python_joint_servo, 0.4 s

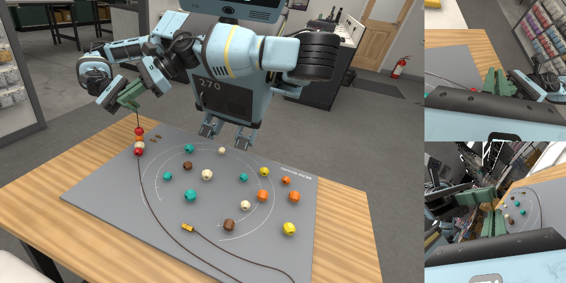R joints 86 65 -64 120 -18 22 -49, 492 -119 161, 29 96 1, 74 -22 -64, 4. L joints 144 13 -99 109 58 -50 88, 518 -124 198, 56 -58 -59, -56 -79 24, 6. Torso joints 327. Base. Camera 961 307 475, -78 -29 -56, -42 90 11
right.servo_j([1.508, 1.132, -1.120, 2.096, -0.307, 0.379, -0.850])
right.gripper.move(0.004)
left.servo_j([2.505, 0.234, -1.725, 1.910, 1.013, -0.873, 1.536])
left.gripper.move(0.006)
torso.move(0.327)
base.move(0.000, 0.000, 0.000)

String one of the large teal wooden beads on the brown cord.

right.gripper.move(0.000)
left.servo_j([2.508, 0.238, -1.723, 1.915, 1.017, -0.875, 1.536])
left.gripper.move(0.018)
